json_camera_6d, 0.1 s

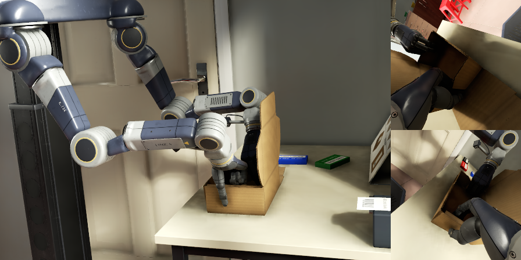R 80 173 1335, 10 96 25, 33 -27 90, 13, tips 15 29 124, 24 57 125, 6 58 124, -10 43 53, -22 42 51. L 188 142 1528, 37 91 20, 45 -36 82, 0, tips 18 -40 124, 21 -55 127, 3 -50 122, -10 -41 66, -22 -39 60. Base. Camera 498, -7 -97 -21
{"right": {"position": [0.080, 0.173, 1.335], "rotation": [-0.937, 0.008, 0.349, 0.333, -0.271, 0.903], "gripper": 0.013, "thumb": [0.015, 0.029, 0.124], "index": [0.024, 0.057, 0.125], "middle": [0.006, 0.058, 0.124], "ring": [-0.010, 0.043, 0.053], "little": [-0.022, 0.042, 0.051]}, "left": {"position": [0.188, 0.142, 1.528], "rotation": [-0.813, 0.208, 0.543, 0.453, -0.359, 0.816], "gripper": 0.000, "thumb": [0.018, -0.040, 0.124], "index": [0.021, -0.055, 0.127], "middle": [0.003, -0.050, 0.122], "ring": [-0.010, -0.041, 0.066], "little": [-0.022, -0.039, 0.060]}, "base": [0.000, 0.000, 0.000]}

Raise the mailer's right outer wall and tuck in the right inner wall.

{"right": {"position": [0.076, 0.168, 1.333], "rotation": [-0.936, -0.010, 0.352, 0.343, -0.258, 0.903], "gripper": 0.016, "thumb": [0.016, 0.028, 0.124], "index": [0.023, 0.060, 0.125], "middle": [0.006, 0.062, 0.124], "ring": [-0.010, 0.043, 0.053], "little": [-0.021, 0.042, 0.051]}, "left": {"position": [0.190, 0.155, 1.534], "rotation": [-0.821, 0.197, 0.536, 0.448, -0.358, 0.819], "gripper": 0.000, "thumb": [0.018, -0.058, 0.117], "index": [0.022, -0.058, 0.128], "middle": [0.004, -0.042, 0.119], "ring": [-0.010, -0.040, 0.067], "little": [-0.021, -0.039, 0.060]}, "base": [0.000, 0.000, 0.000]}
